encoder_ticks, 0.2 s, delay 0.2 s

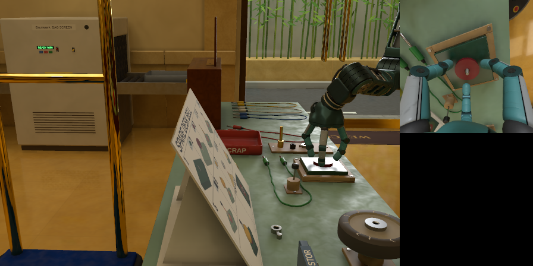R joints -44 22 79 -41 -103 -92, 428 241 930, 0 0 -100, -61 79 0, 62, tips 0 -38 153, 34 20 152, -34 20 152. Torso joints 813. Base. Camera 791 1282 1323, -1 -96 -29, -100 1 0
1546,2301,2946,1583,882,996,62,0,-38,153,34,20,152,-34,20,152,813,0,0,2048

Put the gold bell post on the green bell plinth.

1570,2202,3225,1553,901,901,60,0,-38,153,33,19,152,-33,19,152,813,0,0,2048
